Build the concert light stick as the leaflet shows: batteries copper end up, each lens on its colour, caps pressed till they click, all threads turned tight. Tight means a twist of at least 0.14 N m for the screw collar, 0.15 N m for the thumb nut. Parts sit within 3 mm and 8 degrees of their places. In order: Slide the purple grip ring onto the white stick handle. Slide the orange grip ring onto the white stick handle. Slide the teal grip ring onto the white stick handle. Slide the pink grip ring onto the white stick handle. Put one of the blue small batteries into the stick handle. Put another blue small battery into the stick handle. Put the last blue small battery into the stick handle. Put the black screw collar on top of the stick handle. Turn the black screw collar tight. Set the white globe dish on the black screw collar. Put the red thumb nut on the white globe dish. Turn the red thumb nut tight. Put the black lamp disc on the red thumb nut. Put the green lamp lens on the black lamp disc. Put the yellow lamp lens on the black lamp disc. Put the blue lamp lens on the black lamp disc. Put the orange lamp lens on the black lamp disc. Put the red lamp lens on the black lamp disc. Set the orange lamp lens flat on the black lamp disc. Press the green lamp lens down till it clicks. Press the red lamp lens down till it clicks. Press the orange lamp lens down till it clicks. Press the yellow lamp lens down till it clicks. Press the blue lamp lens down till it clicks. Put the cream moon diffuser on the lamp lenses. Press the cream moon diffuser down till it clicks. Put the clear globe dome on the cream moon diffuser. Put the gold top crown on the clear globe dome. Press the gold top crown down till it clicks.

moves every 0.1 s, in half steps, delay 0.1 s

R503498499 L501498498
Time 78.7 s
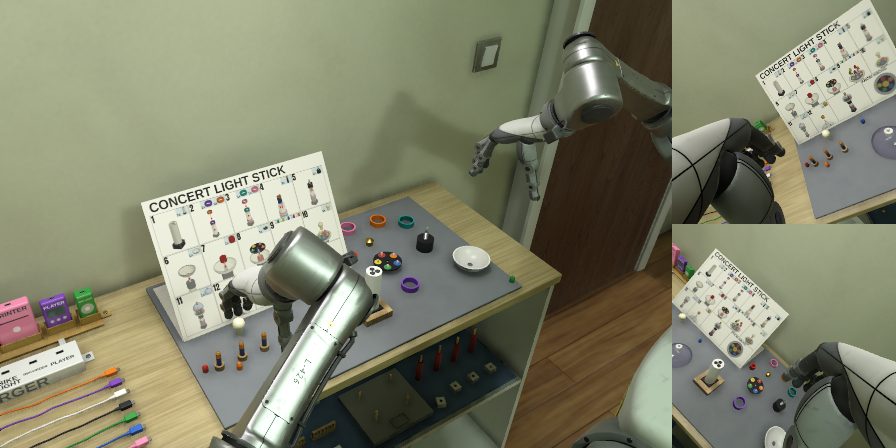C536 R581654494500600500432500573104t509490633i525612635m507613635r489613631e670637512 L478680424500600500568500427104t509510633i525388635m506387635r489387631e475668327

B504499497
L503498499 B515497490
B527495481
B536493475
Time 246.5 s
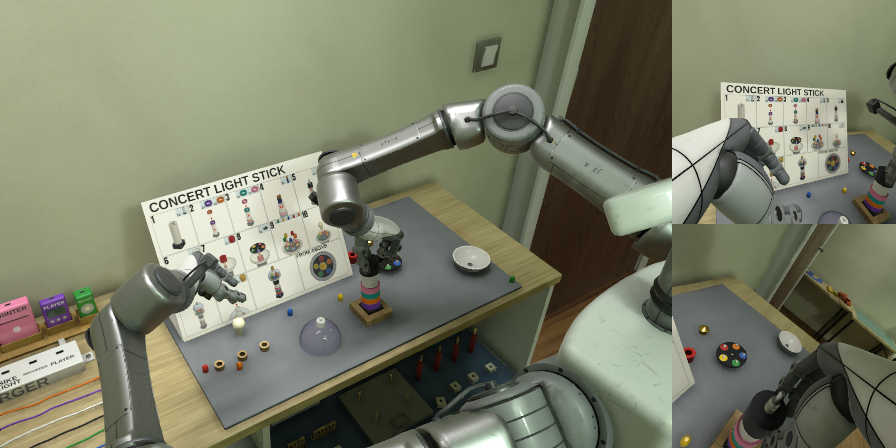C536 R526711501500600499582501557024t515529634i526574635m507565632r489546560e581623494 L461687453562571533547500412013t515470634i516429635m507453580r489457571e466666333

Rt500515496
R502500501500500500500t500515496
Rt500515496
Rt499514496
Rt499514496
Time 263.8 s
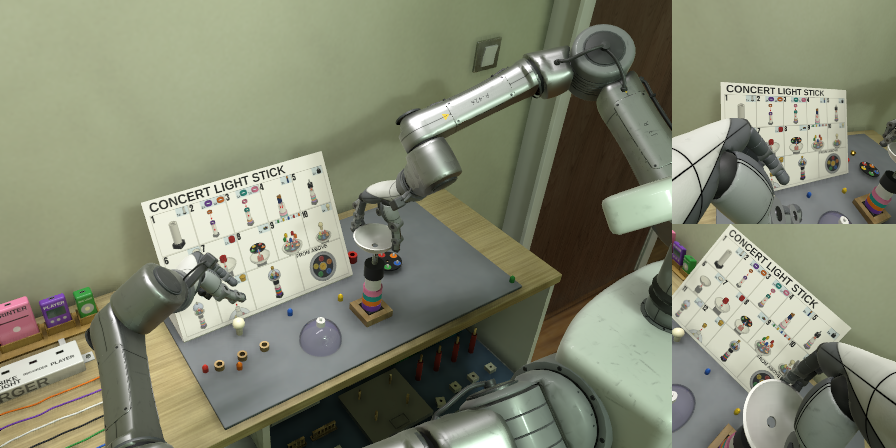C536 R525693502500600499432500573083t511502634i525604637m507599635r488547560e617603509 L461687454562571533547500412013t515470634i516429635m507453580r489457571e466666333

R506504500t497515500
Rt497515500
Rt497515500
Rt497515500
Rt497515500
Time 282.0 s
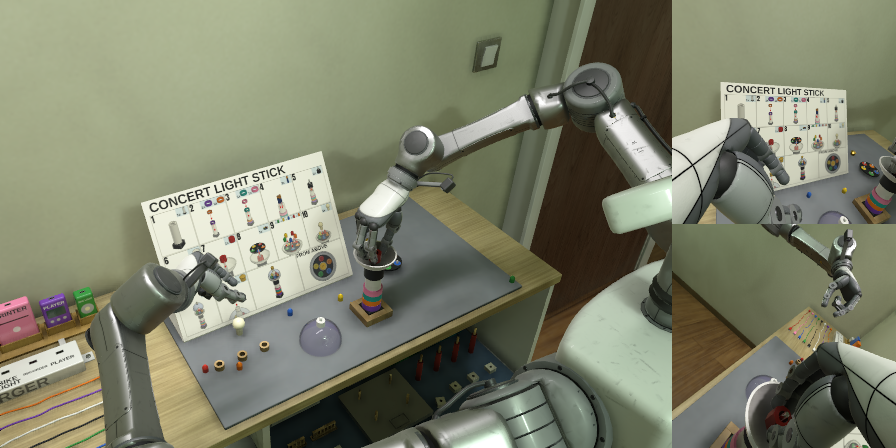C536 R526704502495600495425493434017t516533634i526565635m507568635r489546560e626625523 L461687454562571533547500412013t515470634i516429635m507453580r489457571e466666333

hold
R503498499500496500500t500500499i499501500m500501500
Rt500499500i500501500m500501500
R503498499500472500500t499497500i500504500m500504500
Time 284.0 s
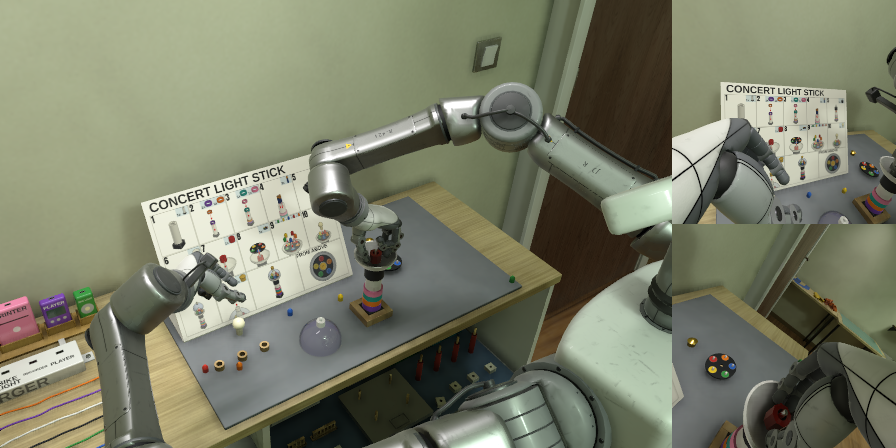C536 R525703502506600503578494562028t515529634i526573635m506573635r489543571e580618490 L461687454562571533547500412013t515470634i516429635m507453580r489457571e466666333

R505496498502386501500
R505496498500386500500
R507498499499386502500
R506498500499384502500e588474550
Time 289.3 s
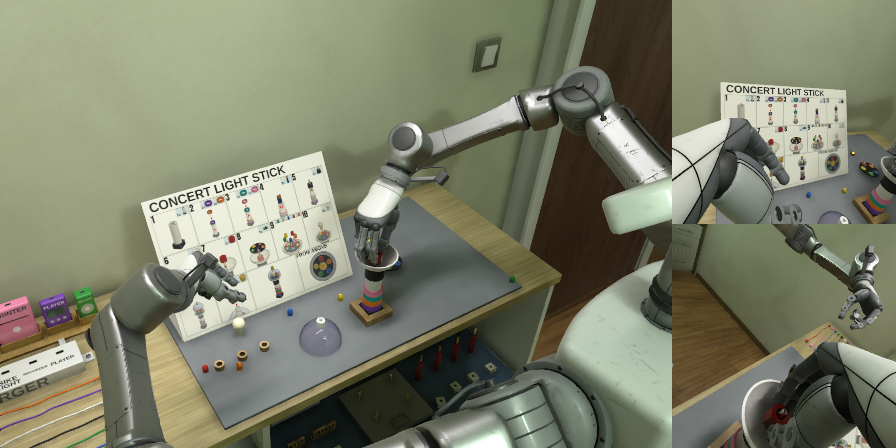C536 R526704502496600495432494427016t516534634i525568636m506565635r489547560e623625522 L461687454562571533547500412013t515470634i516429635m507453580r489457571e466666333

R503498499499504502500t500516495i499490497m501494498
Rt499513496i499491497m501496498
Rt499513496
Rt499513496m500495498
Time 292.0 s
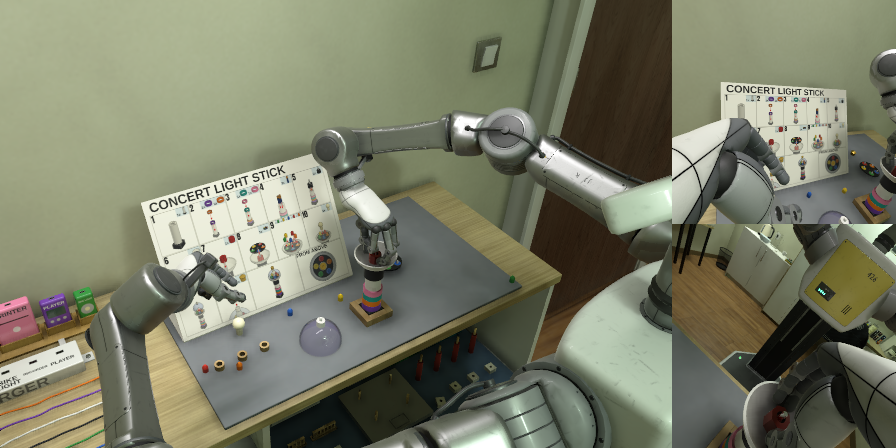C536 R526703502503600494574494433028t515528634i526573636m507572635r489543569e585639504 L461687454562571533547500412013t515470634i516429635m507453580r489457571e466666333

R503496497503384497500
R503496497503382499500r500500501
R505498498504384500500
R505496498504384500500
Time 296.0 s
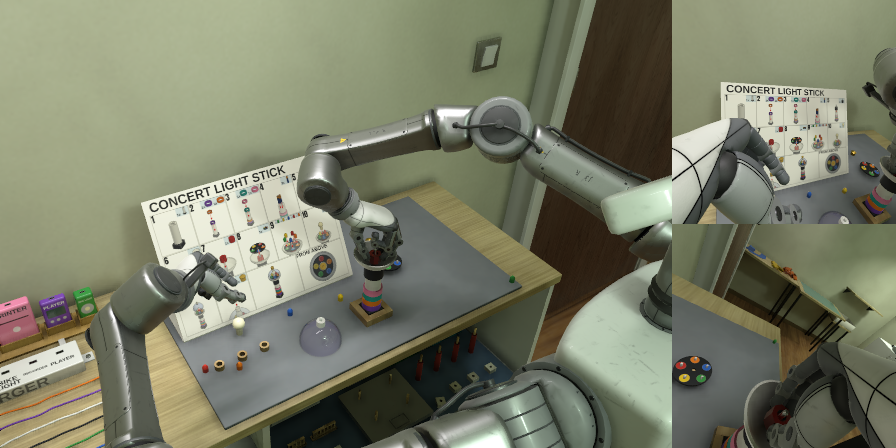C536 R525704502507600501599493511016t516534634i526565636m506566635r489546561e576626490 L461687454562571533547500412013t515470634i516429635m507453580r489457571e466665333

R506500502499604502500t500520494
R506498502499604502500t500520494e527544541
R507498503499604502500t500520493
R507498503499606502500t500520493
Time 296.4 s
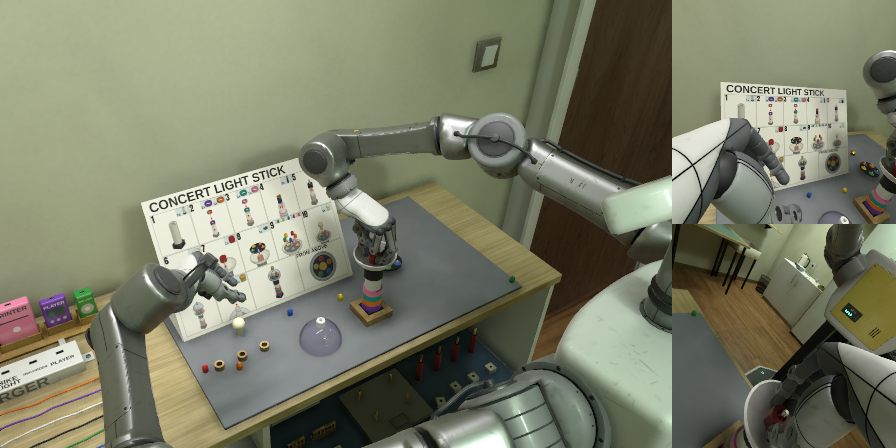C536 R525704502506600496578493438016t516534634i526565636m506566635r489547560e579638498 L461687454562571533547500412013t515470634i516429635m507453580r489457571e466666333

R506498502499606502500t500520493
R506498500497606501500t500520494
R506498500499606504500t500519494e604474563
R506498500499606504500t500519494
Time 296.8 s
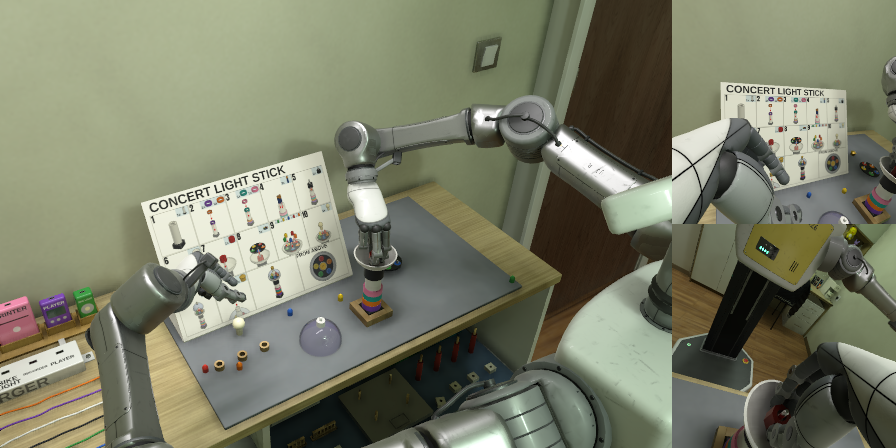C536 R526704502502600494511493401016t516534634i526565636m506566635r489547560e596637512 L461687454562571533547500412013t515470634i516429635m507453580r489457571e466666333

R507498499499604504500t500520494
R505498498499604504500t500520494e601454527
R504498500500598504500t500520494
R504498500501562503500t499520493
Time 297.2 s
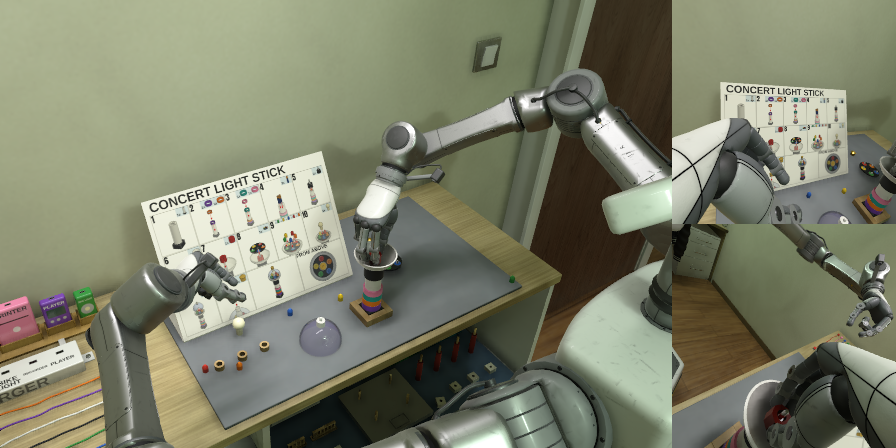C536 R526704502497600494438493422016t516534634i526565636m506566635r489547560e619627521 L461687454562571533547500412013t515470634i516429635m507453580r489457571e466666333

R504498500501522503500t499520493i497489496m500492497
Rt499520493
Rt499519494
R504496500499500502500t499519494
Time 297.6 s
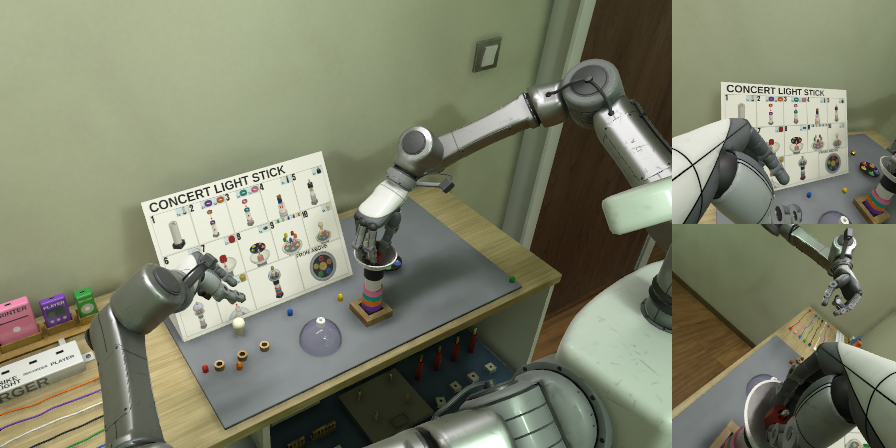C536 R526704502495600495425493434016t516534634i526566636m506567635r489547560e625622522 L461687454562571533547500412013t515470634i516429635m507453580r489457571e466666333

Rt499517495i498490497m500493497
Rt499507498i499496499m500497499
R503498499502498501500t500500499i500501500m500501500
R503496499502496501500t500499500
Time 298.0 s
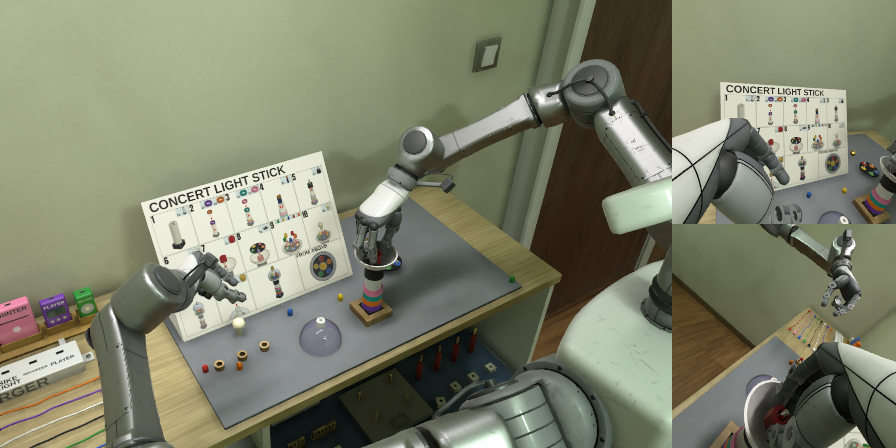C536 R526704502495600495425492434017t516533634i526566636m506567635r489547560e625623522 L461687454562571533547500412013t515470634i516429635m507453580r489457571e466666333

R503496499500496500500i500501500m500501500
R503496499500496500500i500501500
R503494499500494500500t500499500i500502500m500502500
R503494499500460500500t499495499i499506499m500505499r500499502
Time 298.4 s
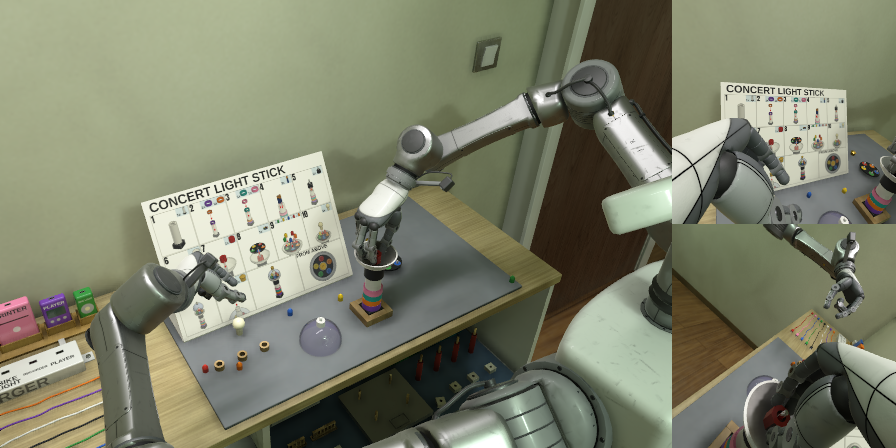C536 R526704502495600495427493432021t515531635i526568636m506569636r489547560e625623522 L461687454562571533547500412013t515470634i516429635m507453580r489457571e466666333

R503498499500414500500t499496499i499506499m500505499r500497506
R499502502500390500500t500498500i500503500m500503500r500497507
R499502502500384500500m500500501r500498507
R501498498501384498500
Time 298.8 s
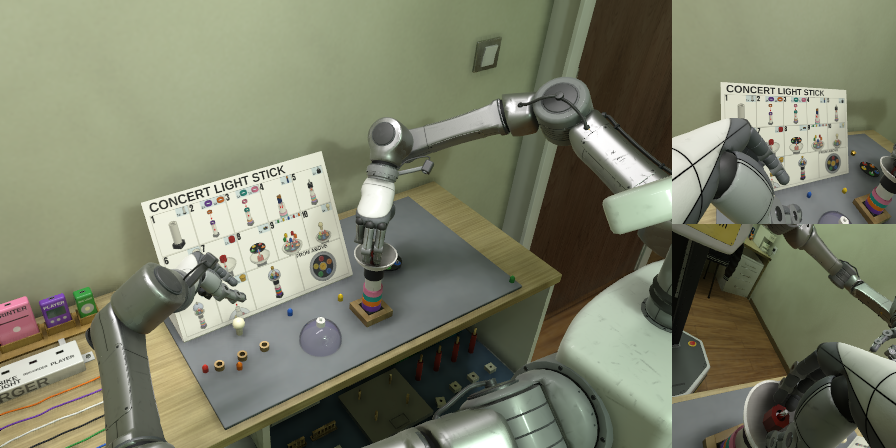C536 R526703503497600493482493402030t515528634i525574636m506574635r489544567e612631520 L461687454562571533547500412013t515470634i516429635m507453580r489457571e466666333

R502498494501384498500t500501500r500500503
R502498494503382499500
R503498497503382499500
R503496497503384497500r500500501e416496419
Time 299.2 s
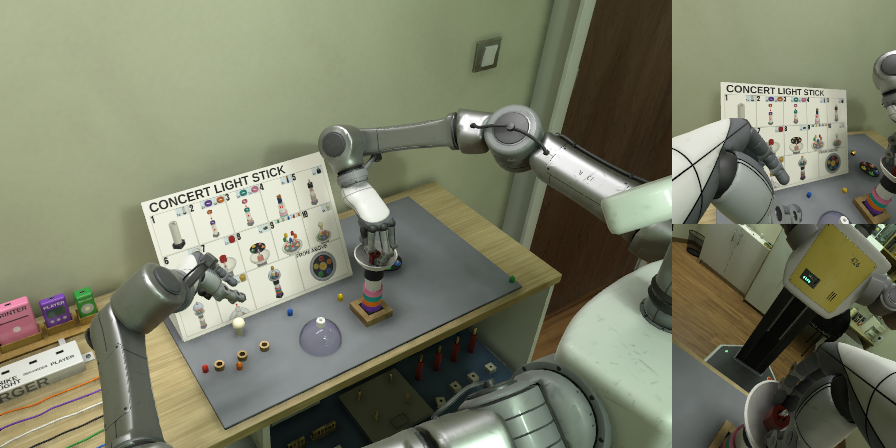C536 R525704502502600494563494423029t515528634i526573636m506573636r489544571e588639507 L461687454562571533547500412013t515470634i516429635m507453580r489457571e466666333

R503496497503384497500
R504496495503384499500
R505498498503384499500
R505498498503382499500e496426462
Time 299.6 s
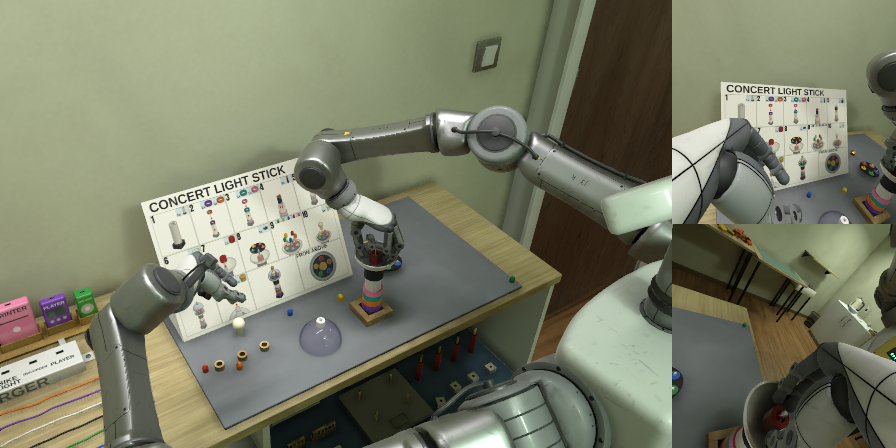C536 R525703502506600498600494498028t515528634i526573636m506573636r489544571e577632494 L461687454562571533547500412013t515470634i516429635m507453580r489457571e466666333

R505496498503384499500
R504496500503384499500
R504496500502384501500
R504496500502384501500
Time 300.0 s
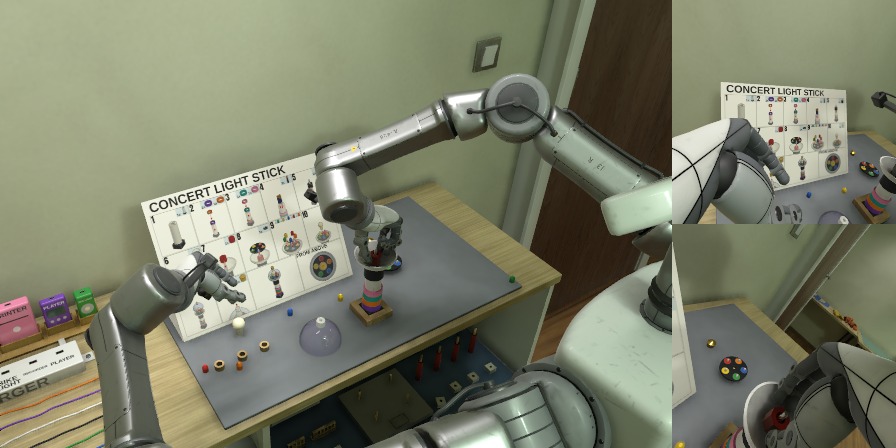C536 R526704502505600505566493575028t515528634i526573636m506573636r489544571e580615489 L461687454562571533547500412013t515470634i516429635m507453580r489457571e466666333

R505496498500384500500e557440519
R505498498500386500500
R504498500499386502500
R504498500499386502500
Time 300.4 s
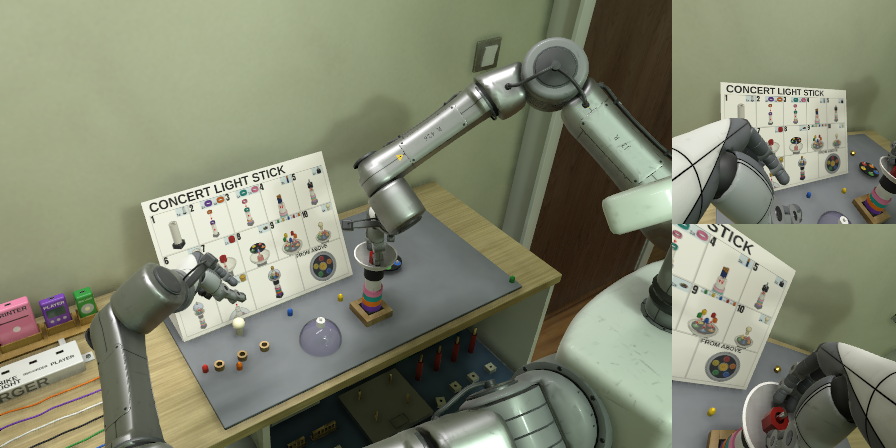C536 R526704502500600507485493599028t515528634i526573636m506573636r489544571e593602493 L461687454562571533547500412013t515470634i516429635m507453580r489457571e466666333

R506498500499386502500e595494559
R506498500499392502500
R506500500497398501500e579516551
R506498502497420501500e549508528
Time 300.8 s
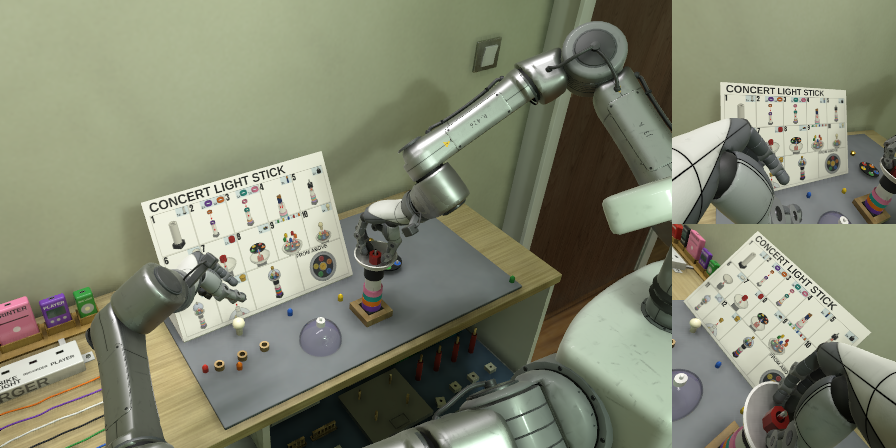C536 R526704502495600505417494555028t515528634i526573636m506573636r489544571e612600505 L461687454562571533547500412013t515470634i516429635m507453580r489457571e466666333

R502496505499460504500
hold
hold
hold
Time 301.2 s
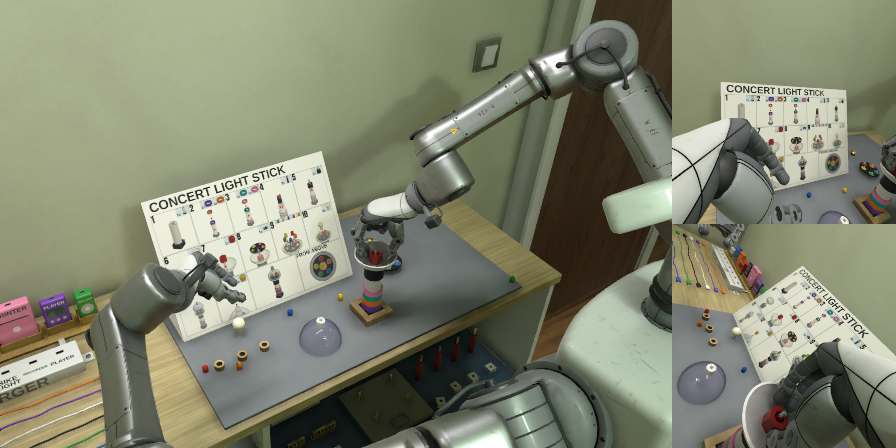C536 R526703502493600503405493530028t515528634i526573636m506573636r489544571e619600509 L461687454562571533547500412013t515470634i516429635m507453580r489457571e466666333

hold
hold
R504500500
hold
hold
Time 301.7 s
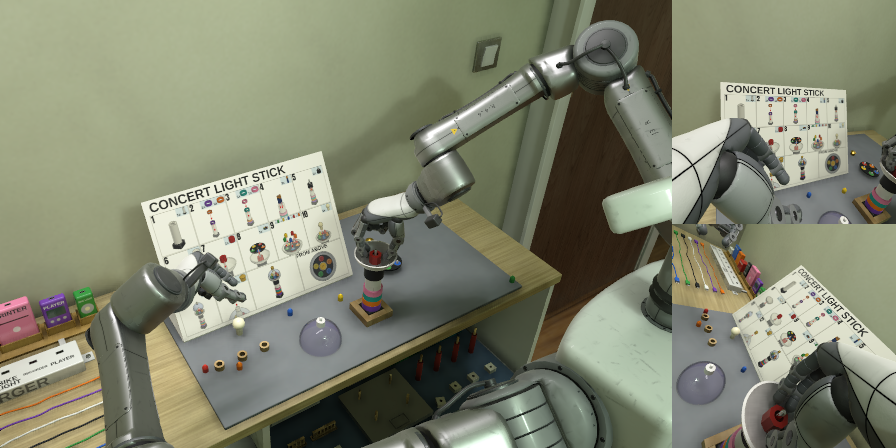C536 R526703502493600502405493531028t515528634i526573636m506573636r489544571e619600509 L461687454562571533547500412013t515470634i516429635m507453580r489457571e466666333

R503500497t500501500i500497500m501498500
Rt501505500i500494500m501495500
R501500496i500494500m500494500
R503500497500502500500t501504500i500493500m500494500
R503500497500514500500t500499500i500498500m500494500
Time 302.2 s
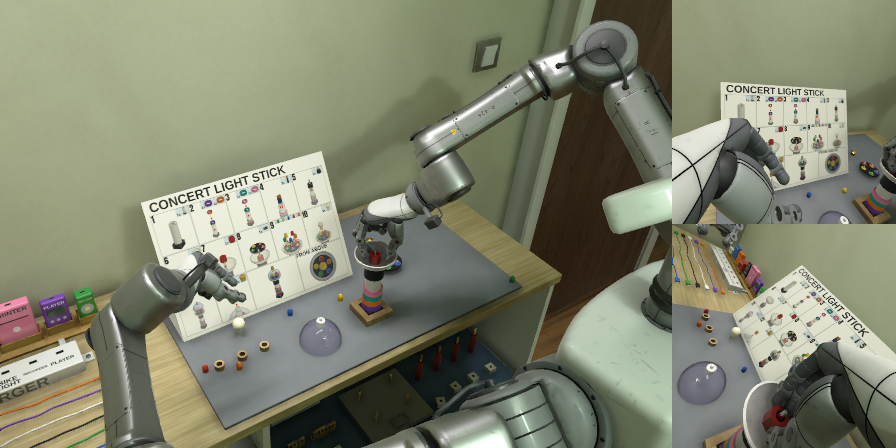C536 R526704502493600502405493531020t515532634i526568636m507568636r489544571e619600509 L461687454562571533547500412013t515470634i516429635m507453580r489457571e466666333

R503500497500530500500t500501500i500497499m500499499e475494486
R501500498500562500500t501509498i499494498m500497498r500500499
R501498498500590500500t502518495i498491497m499494497r500500497e427492456
R499498497502604501500t502522493i498489496m499491496
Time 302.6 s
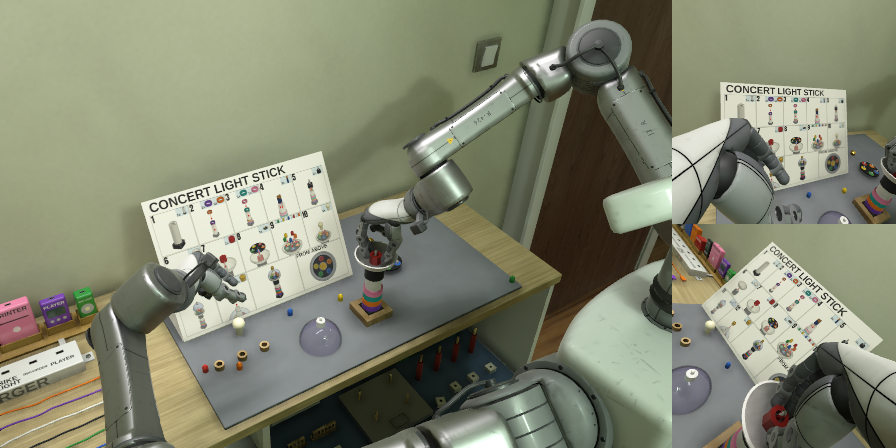C536 R526704502495600503421494561018t515532634i526566636m507566635r489544571e614599506 L461687454562571533547500412013t515470634i516429635m507453580r489457571e466666333

R499496497503606499500t502521493r500500497
R501496498503606499500t502520493i498488496r500500497e408518444
R501498498501606498500t502520493r500500497
R501498498501604498500t502520493r500500497
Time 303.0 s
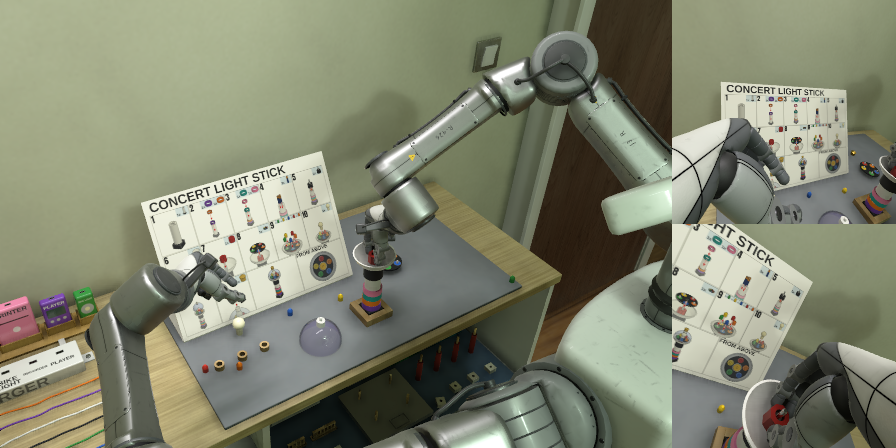C536 R526704502499600507488493599016t516533634i526566636m506565635r489544567e597600494 L461687454562571533547500412013t515470634i516429635m507453580r489457571e466666333

R500498500501606498500t502520494r500501497
R500498500500606500500t502520494r500501497
R502498501500606500500t502520494r500501497
R502498501500604500500t502520494e454572492
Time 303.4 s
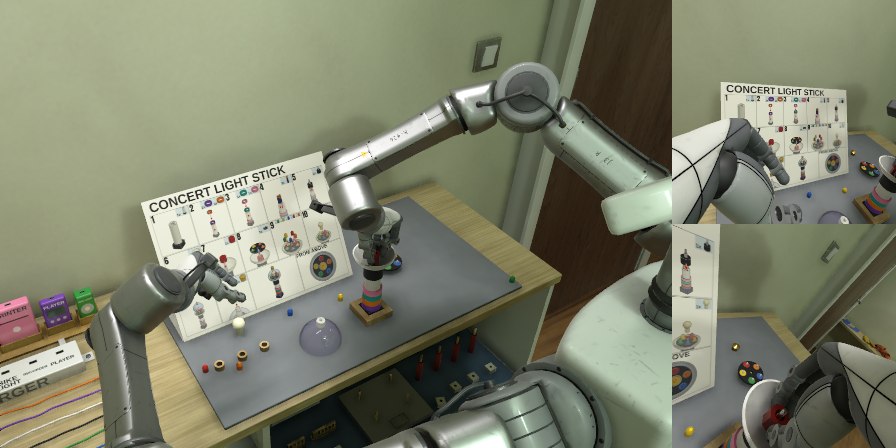C536 R525704502504600505562493578016t516533634i526566636m506565635r489545563e583610489 L461687454562571533547500412013t515470634i516429635m507453580r489457571e466666333

R502498501500604500500t502520493r500501498
R502498501500604500500t501520493
R503498503500604500500t501520493r500502499
R503498503500604500500t501520494
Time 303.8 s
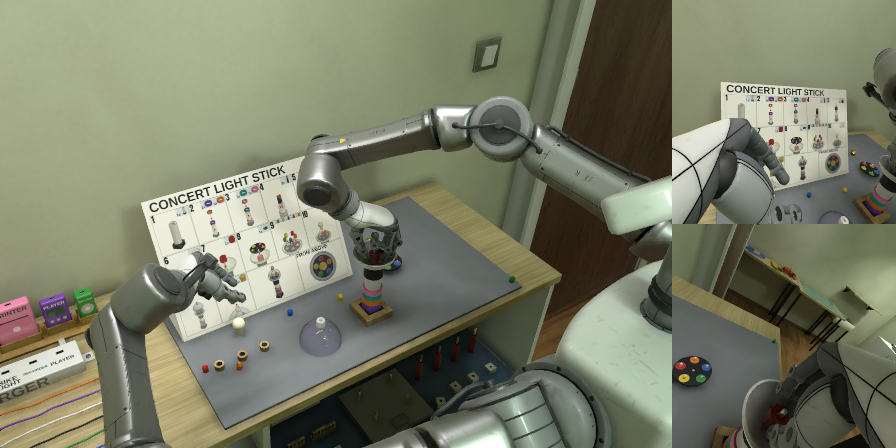C536 R525704502507600501599493511016t516533634i526566636m506565635r489546560e576625489 L461687454562571533547500412013t515470634i516429635m507453580r489457571e466665333

R506498502499604502500t501520494m500492497
R506500502499604502500t501520494
R507498503499604502500t501520493e543530554
R508498501499604502500t501520493e562506561
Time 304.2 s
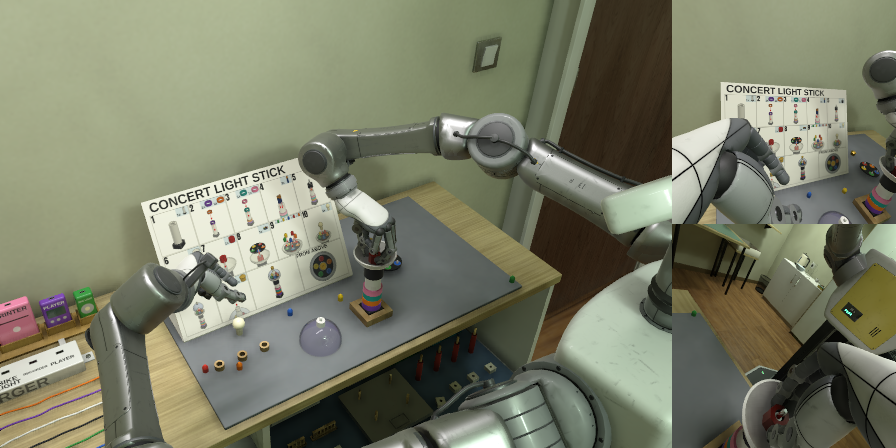C536 R525704502506600496578493438016t516533634i526566636m507565635r489547560e579638498 L461687454562571533547500412013t515470634i516429635m507453580r489457571e466665333

R508498501499606502500t501520493e578492568
R506498500499606504500t501520493e593484569
R506498500499606504500t501520493
R506496500499606504500t501520494e606466553
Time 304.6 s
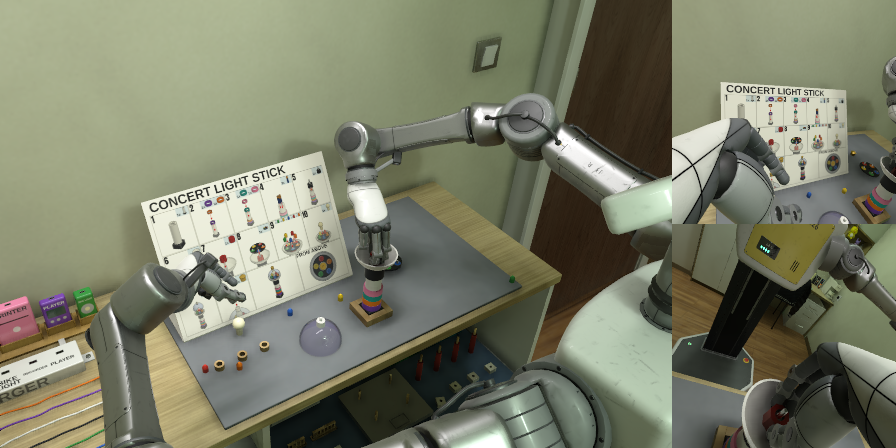C536 R525704502502600494511494401016t516533634i526566636m507565635r489547560e596635512 L461687454562571533547500412013t515470634i516429635m507453580r489457571e466666333

R506496500499606504500t501520494
R507498499499606504500t501520494
R505496498500598504500t501520493
R505496498500562504500t501520493
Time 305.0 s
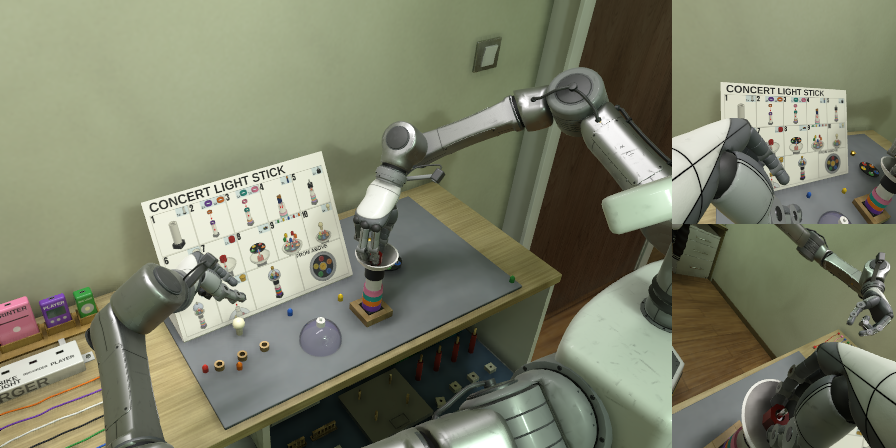C536 R526704502497600494438494422016t516533634i526566636m507565635r489547560e618626521 L461687454562571533547500412013t515470634i516429635m507453580r489457571e466666333

Rt501520493
Rt500517495i498489497m500494498
Rt500514496i498491497m500495498
Rt500514496
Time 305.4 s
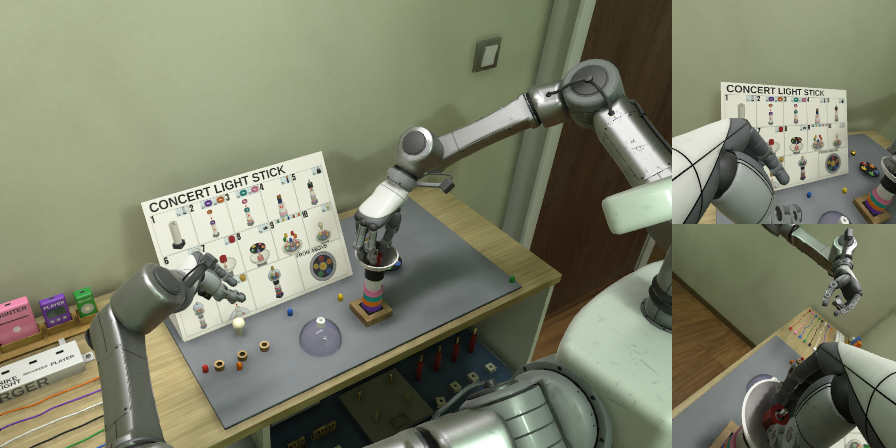C536 R526704502495600495425493434016t516533634i526567636m507565635r489547560e625623522 L461687454562571533547500412013t515470634i516429635m507453580r489457571e466666333

Rt500514496
R503496497t500514496
Rt500515496
Rt500515496
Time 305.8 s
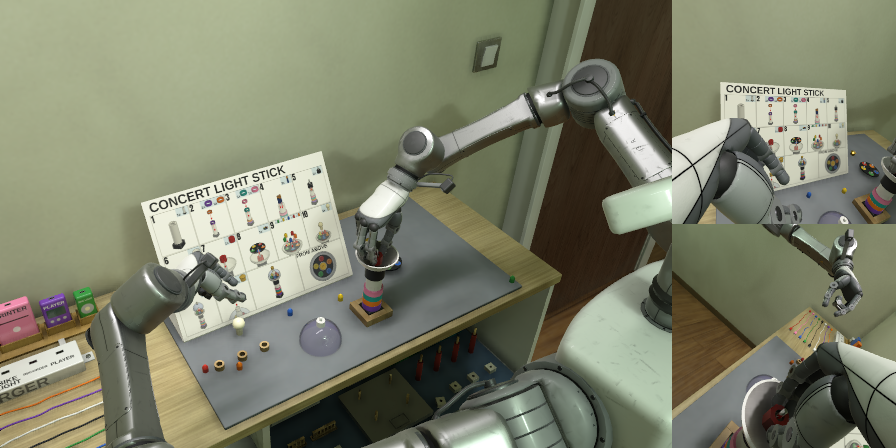C536 R526704502495600495425493434017t516533634i526567636m507565635r489547560e625622522 L461687454562571533547500412013t515470634i516429635m507453580r489457571e466666333

R503496499t500515496
Rt500515496
Rt500515496
R503496499t500507498i499495499m500497499
Rt500500499i500499500m500499500
R503496499500498500500t500499500i500501500m500501500
R503494499500496500500
R503494499500496500500t500501500i500501500m500502500
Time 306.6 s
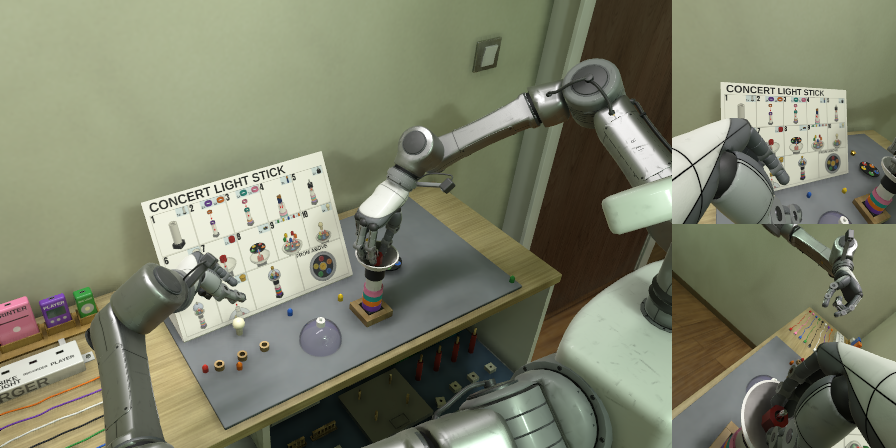C536 R526704502495600495426493434019t515531634i526567636m507566636r489547560e625622522 L461687454562571533547500412013t515470634i516429635m507453580r489457571e466666333

R504494500500496500500t500499500i500501500
R504496500500472500500t499496500i500505500m500505500
R502498501500428500500m500506500r500498505
R499500502500396500500t500498500e399552479
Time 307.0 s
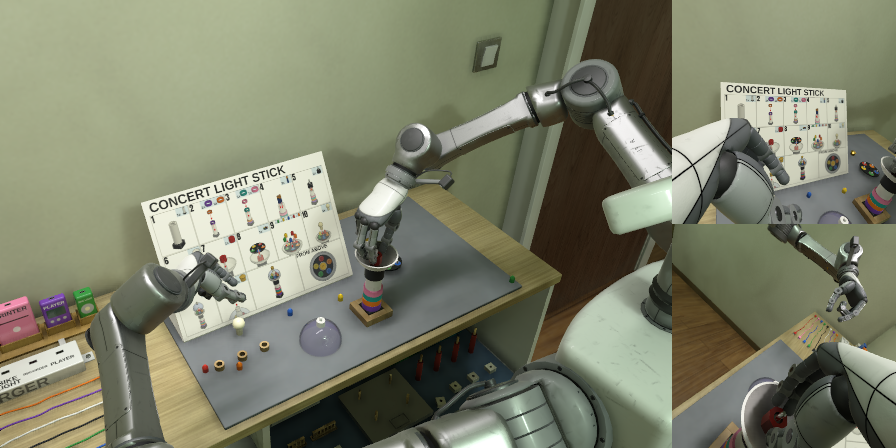C536 R526703502495600495433493426024t515529634i526570636m507569636r489547560e623624522 L461687454562571533547500412013t515470634i516429635m507453580r489457571e466666333

R499500502500384500500t500501500r500499506
R501500498501384498500r500499506
R501500496501384498500i500500499r500499505
R501498496503384499500r500499504
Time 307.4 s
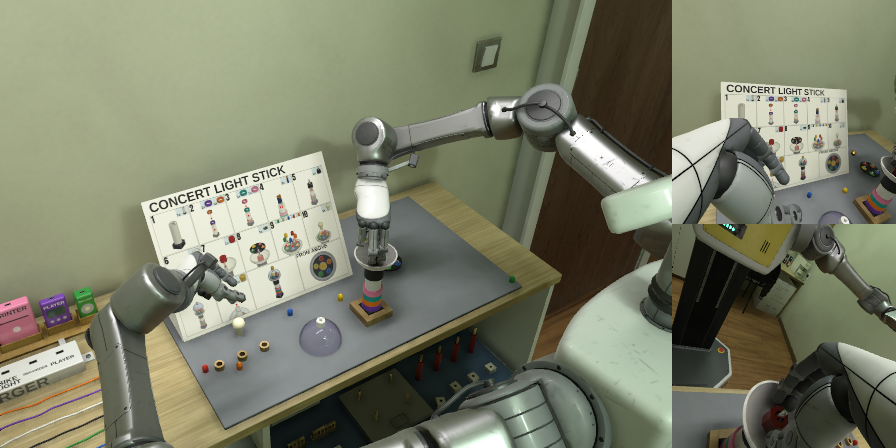C536 R526703502499600493508493401029t515528634i526573636m507573636r489545567e601634515 L461687454562571533547500412013t515470634i516429635m507453580r489457571e466666333

R501498496503384499500
R503498497503384497500
R504498495503384497500e432478423
R504496495503384497500
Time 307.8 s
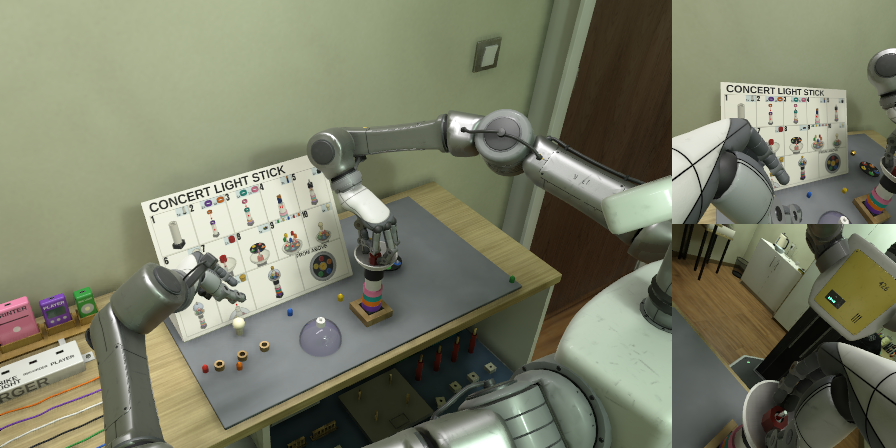C536 R525703502504600495581494441028t515529635i526573635m507573636r489544571e581638500 L461687454562571533547500412013t515470634i516429635m507453580r489457571e466666333

R503496497503384499500
R503498499503382499500
R504498500503384499500
R504496500502384501500
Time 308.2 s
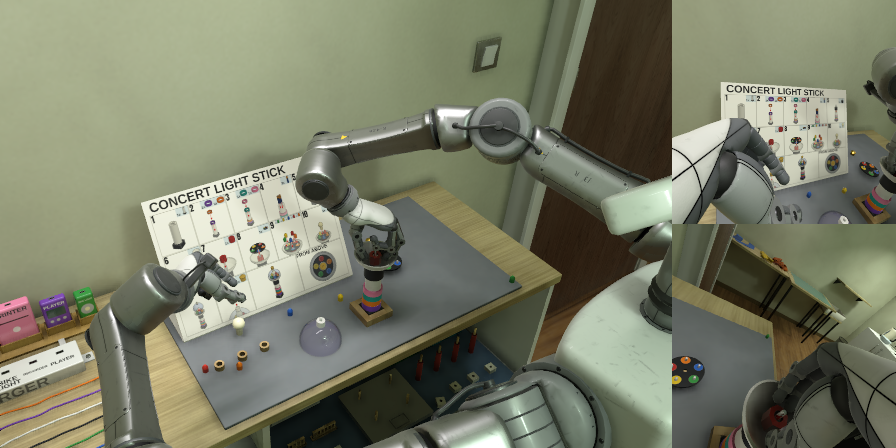C536 R525703501507600500597494524028t515529635i526573635m507573636r489544571e576625490 L461687454562571533547500412013t515470634i516429635m507453580r489457571e466666333

R505496498502384501500
R505496498502384501500e543428500
R505496498502384501500
R505496498500386500500
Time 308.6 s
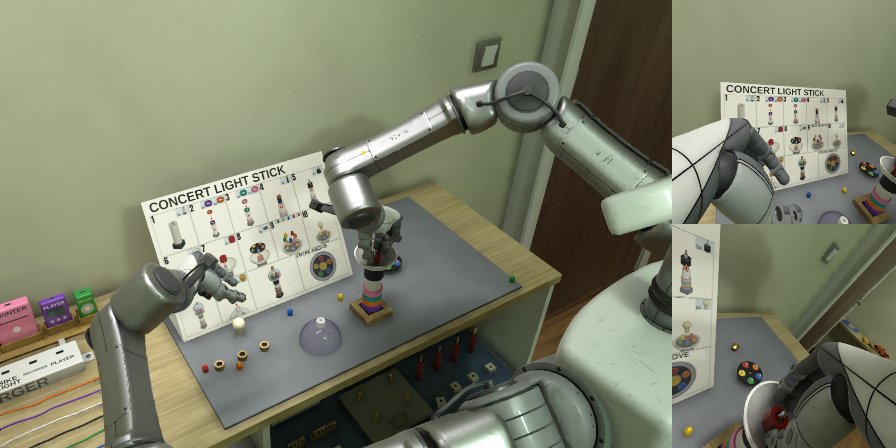C536 R525703502503600506544493590028t515529635i526573635m507573636r489544571e584608489 L461687454562571533547500412013t515470634i516429635m507453580r489457571e466666333

R504498500499386502500
R506498500499386502500e585474551
R506498500499386502500
R506498500499390502500
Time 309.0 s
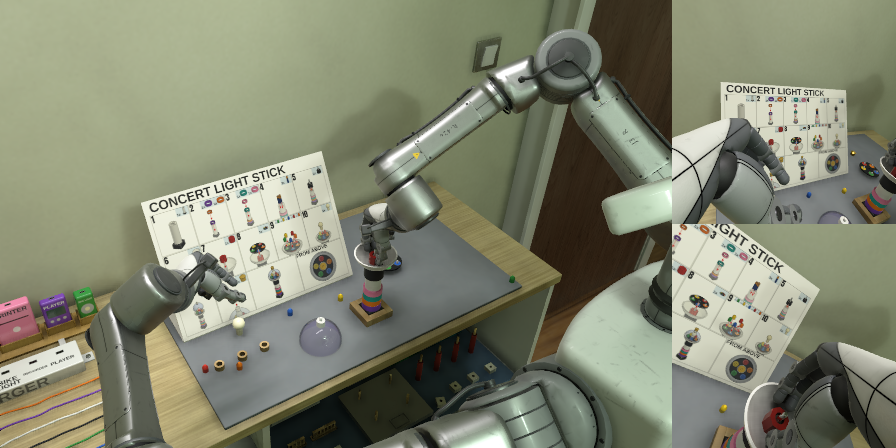C536 R526703502498600507460493591028t515529635i526573635m507573636r489544571e601599497 L461687454562571533547500412013t515470634i516429635m507453580r489457571e466666333

R506500500497398501500e584516555
R506500502497412501500e556508531
R503496503499448502500
hold
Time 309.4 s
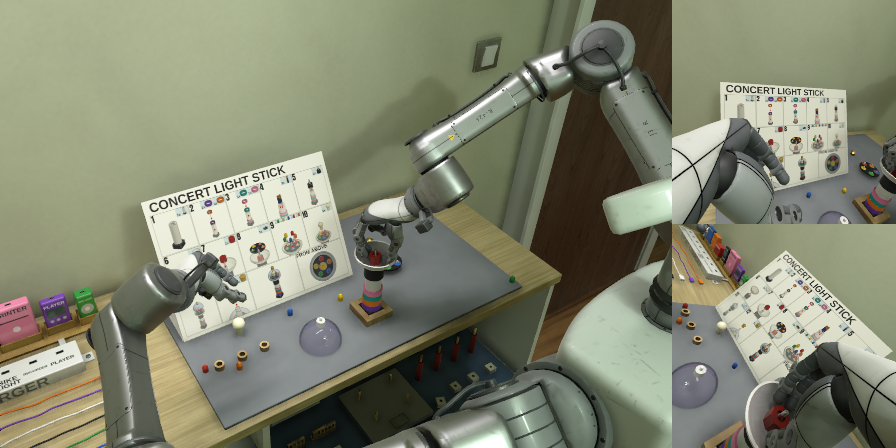C536 R526704501495600503408494538028t515529635i526573635m507573636r489544571e617599507 L461687454562571533547500412013t515470634i516429635m507453580r489457571e466666333

hold
R503500499
R504500500499500502500t501503499i500499500m500497499
R504502501t501506499i500496500m500494499
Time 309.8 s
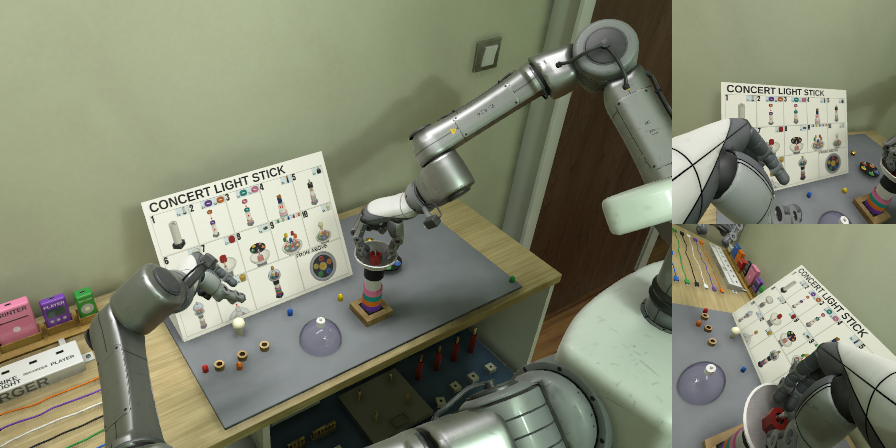C536 R526703501494600503405493531028t515529635i526573635m507573636r489544571e619599508 L461687454562571533547500412013t515470634i516429635m507453580r489457571e466666333

R504504501497500501500t501505500
R503504499t500500501i500496500m500495500
R503502499500504500500t500497500i500496500m500501500
R503502499500516500500i500496500
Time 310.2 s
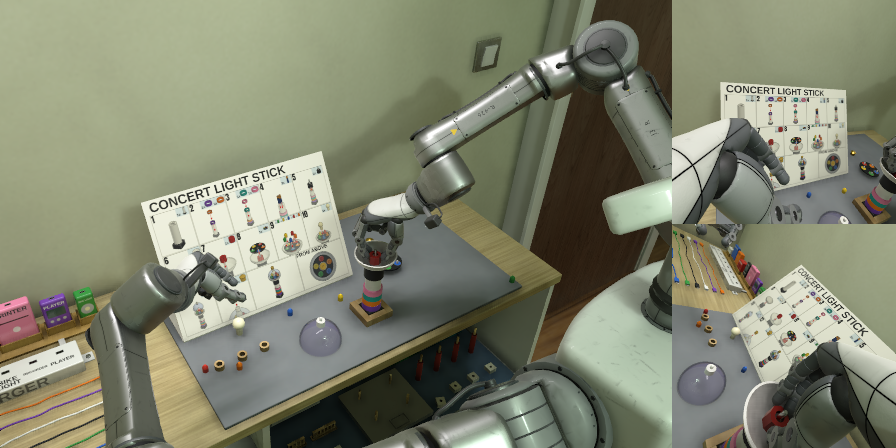C536 R526704502493600502405493531021t515532635i526569635m507568635r489544571e619600509 L461687454562571533547500412013t515470634i516429635m507453580r489457571e466666333

R503500497500534500500i500495500
R503498497500566500500t500504500i499499500m500498500e449492471
R501496498500594500500t501512498i499497499m500494499r500500498
R499496497502606501500t502518495i499495497m499491497r500500497e406498443
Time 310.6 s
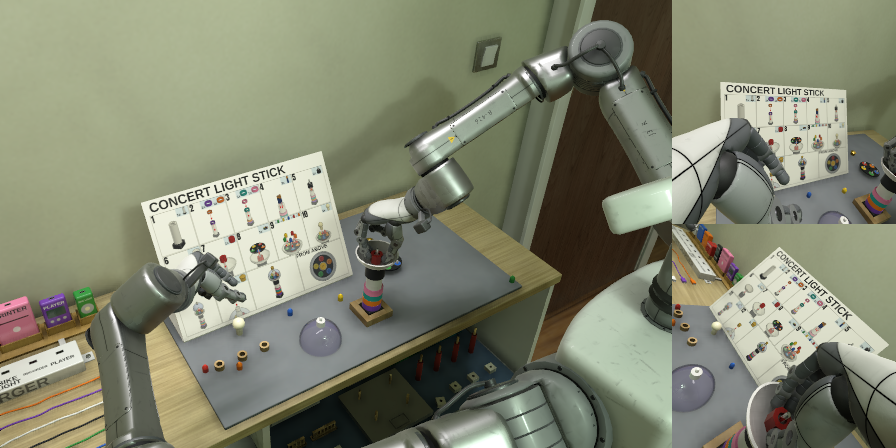C536 R526704502494600503417494556021t515530634i526565635m507569635r489544571e614599506 L461687454562571533547500412013t515470634i516429635m507453580r489457571e466666333

R499498497503608499500t502519494i499492497m499490496r500500497
R501498498501606498500t501519494i498491497m499489495r500500497
R501498498501608498500t501518494r500500497e414534451
R501498498501608498500t501518494r500500497
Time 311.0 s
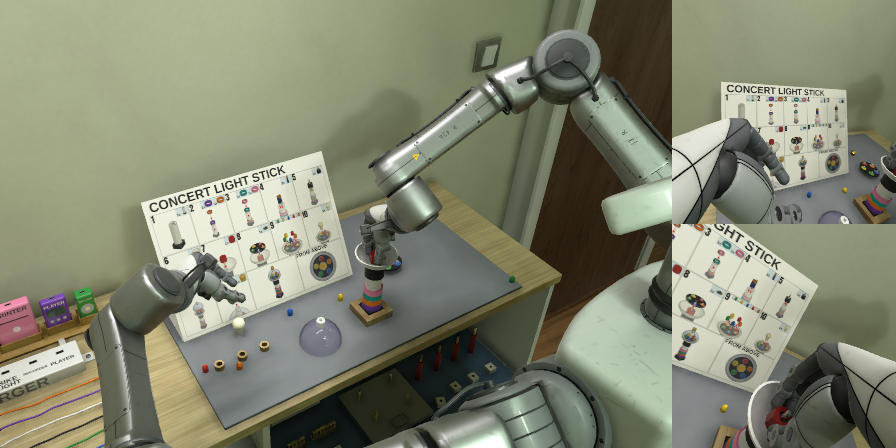C536 R526704502498600506482494598017t516534634i526565635m506568635r489544568e596600495 L461687454562571533547500412013t515470634i516429635m507453580r489457571e466666333

R501498498501608498500t501518494m500489496r500500497
R500498500501608498500t501518494i499491497r500501497
R500498500500606500500t501518494r500501497
R502498501500606500500t501518494r500501497
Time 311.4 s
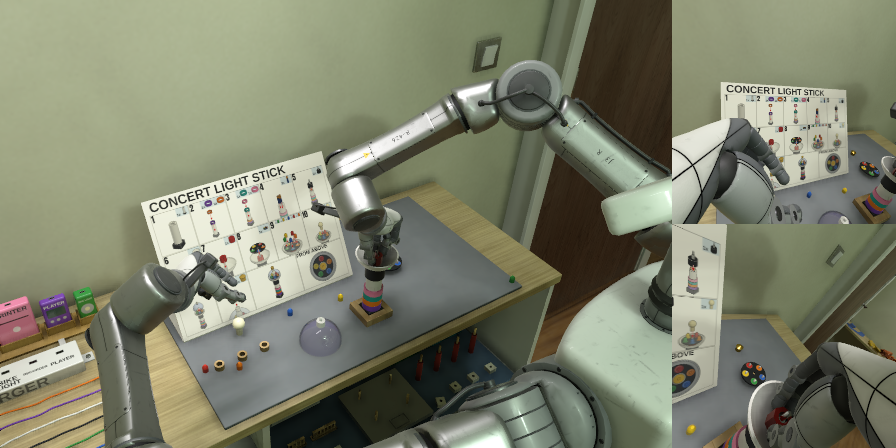C536 R525704502504600506559493581016t516534634i525564635m506568635r489544564e582611488 L461687454562571533547500412013t515470634i516429635m507453580r489457571e466666333

R504498501498608499500t500518494
R502498501498606499500t500518494r500501498
R504498501500606500500t500518494r499502499
R506500502499606502500t500518494i498492497e503568529
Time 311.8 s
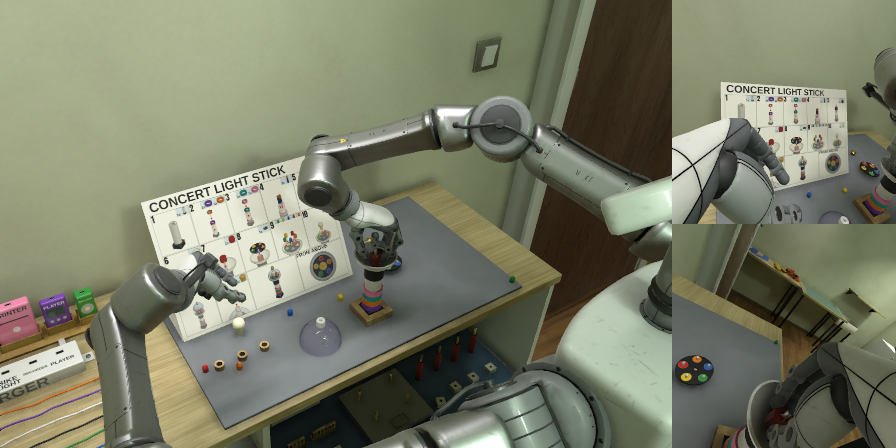C536 R525704502507600501599493513016t516534634i526564635m507568635r489545561e576628490 L461687454562571533547500412013t515470634i516429635m507453580r489457571e466666333

R506500502499606502500t500518494
R506498502499608502500t500518494
R506498502497606501500t500518494
R507498503497606501500t500518494
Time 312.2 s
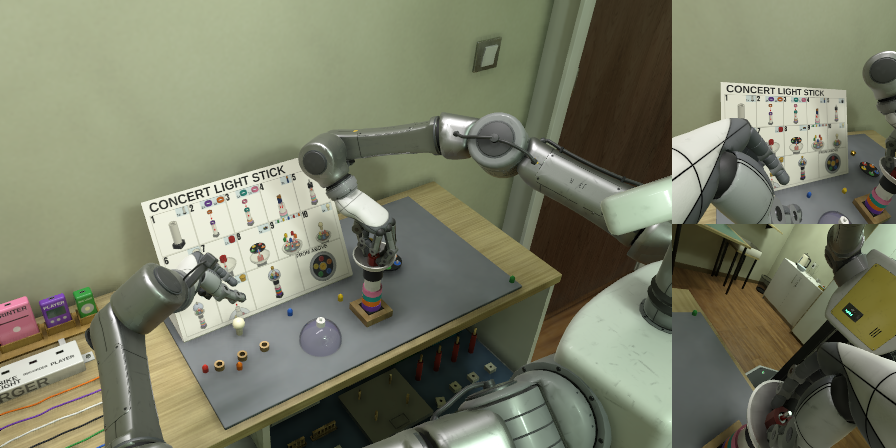C536 R525704502505600496578494438016t516533634i525564635m506568635r488547560e580638499 L461687454562571533547500412013t515470634i516429635m507453580r489457571e466666333

R508498501499608502500t500518494e588484570
R506498500499608502500t500518494e601470564
R505498498499608504500t500518494
R505498498499608504500t499518494
